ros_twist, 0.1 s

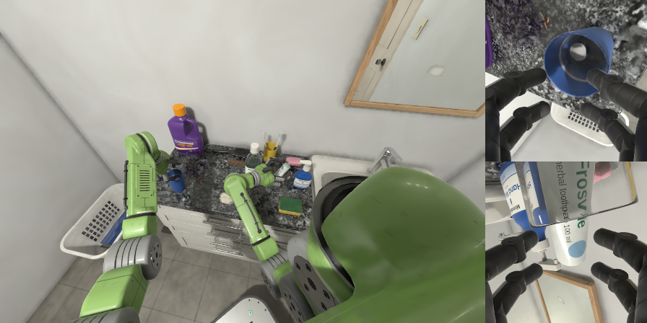R 435 -484 937, -3 -97 -24, 97 -8 22, 50, tips 19 -33 146, 18 33 146, -18 33 147, -18 -32 146. L 703 -57 940, 37 -16 -91, -74 54 -40, 36, tips 19 26 147, 18 -26 146, -18 -23 146, -18 23 146. Camera 101 -46 1518, 58 -39 -71, -56 -83 0

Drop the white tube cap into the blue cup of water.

right_twist: {linear: {x: 0.000, y: 0.000, z: 0.000}, angular: {x: 0.00, y: 0.00, z: 0.00}}
right_gripper: {position: 0.050}
right_thumb: {thumb_x: 0.000, thumb_y: 0.000, thumb_z: 0.000}
right_index: {index_x: 0.000, index_y: 0.000, index_z: 0.000}
right_middle: {middle_x: 0.000, middle_y: 0.000, middle_z: 0.000}
right_ring: {ring_x: 0.000, ring_y: 0.000, ring_z: 0.000}
left_twist: {linear: {x: 0.000, y: 0.000, z: 0.000}, angular: {x: 0.00, y: 0.00, z: 0.00}}
left_gripper: {position: 0.037}
left_thumb: {thumb_x: 0.000, thumb_y: 0.000, thumb_z: 0.000}
left_index: {index_x: 0.000, index_y: 0.000, index_z: 0.000}
left_middle: {middle_x: 0.000, middle_y: 0.000, middle_z: 0.000}
left_ring: {ring_x: 0.000, ring_y: 0.000, ring_z: 0.000}
